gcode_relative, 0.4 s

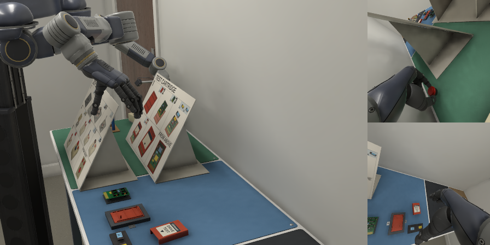R 393 -330 322, 0 0 -100, 100 0 0, 96, tips 15 -12 123, 21 106 124, 4 106 125, -13 107 122, -28 104 102. L 386 396 49, 20 6 -98, -34 94 -1, 13, tips 15 -26 124, 15 -64 126, 7 -43 66, -10 -40 59, -21 -41 53. Base. Camera 738 -1358 666, -16 93 -34, 99 15 -4

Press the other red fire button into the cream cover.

T2 G91 G1 X-40.8 Y62.5 Z38.3 A0.1 B0.0 C3.6 S0.0
T2 M100 (middle) -0.4 -0.6 -1.6
T2 M100 (ring) -0.1 -1.1 -1.2
